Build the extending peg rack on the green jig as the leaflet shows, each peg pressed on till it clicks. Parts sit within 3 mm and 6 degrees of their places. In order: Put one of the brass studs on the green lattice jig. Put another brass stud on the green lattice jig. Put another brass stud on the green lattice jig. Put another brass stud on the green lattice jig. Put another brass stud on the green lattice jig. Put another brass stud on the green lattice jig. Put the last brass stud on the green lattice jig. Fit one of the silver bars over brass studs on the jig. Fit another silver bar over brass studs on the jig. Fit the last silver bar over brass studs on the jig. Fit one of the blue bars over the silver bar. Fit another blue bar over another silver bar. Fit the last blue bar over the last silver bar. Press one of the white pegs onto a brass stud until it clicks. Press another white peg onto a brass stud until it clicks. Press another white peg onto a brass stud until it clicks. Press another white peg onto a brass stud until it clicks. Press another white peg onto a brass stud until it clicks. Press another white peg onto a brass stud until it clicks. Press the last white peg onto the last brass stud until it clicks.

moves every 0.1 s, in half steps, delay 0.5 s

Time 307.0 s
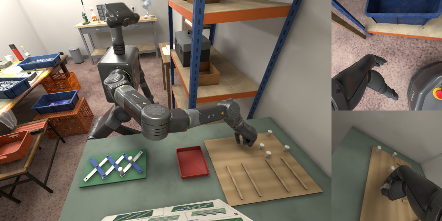C540 R585650363500600500596500474004t515532624i516558626m506543574r490540566l478539559e489588340 L451782561475584452445446436096t515512623i521394624m504394625r487393622l472396602e429654568

R498478501m500500498r500501498l500501499
R498470501
R500460500e497480500
R498450501500498500500
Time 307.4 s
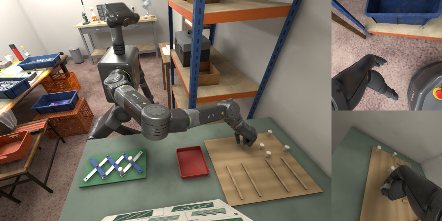C540 R585650363500600500596500474003t515533624i516558626m507543571r490540563l479539557e489588340 L451782561475584452445446436096t515512623i521394624m504394625r487393622l472396602e429654568

R492442503499496498500
R484448505499494496500
R472460506499492496500
R472478506
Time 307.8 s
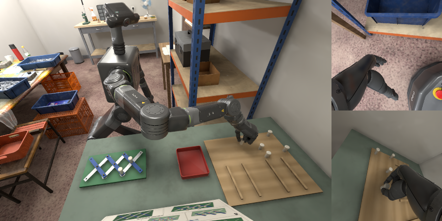C540 R585646363500600500596500474003t515533624i516558626m507543569r490541561l479540555e489587340 L451782561475584452445446436096t515512623i521394624m504394625r487393622l472396602e429654568

R482490503
hold
hold
hold
